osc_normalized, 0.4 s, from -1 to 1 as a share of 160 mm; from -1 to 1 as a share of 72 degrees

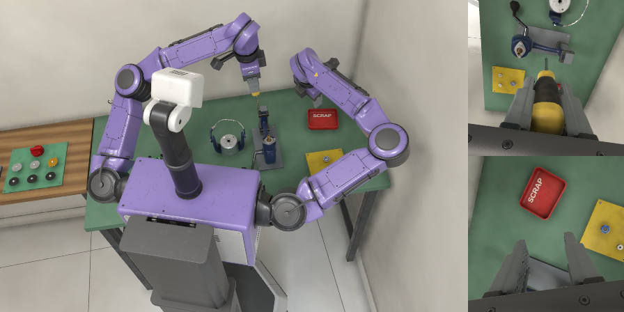R 522 -266 218, 28 -11 -95, -67 -73 -11, 44. L 427 -97 364, 11 -6 -99, 94 31 9, 30. Base. Camera -450 -303 1281, 55 19 -82, 19 -98 -9

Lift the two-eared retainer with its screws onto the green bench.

[-0.417, 0.406, -0.049, 0.000, 0.054, -0.079, 0.12, 0.293, 0.184, 0.131, -0.039, -0.104, -0.158, 0.99, 0.000, 0.000, 0.000]
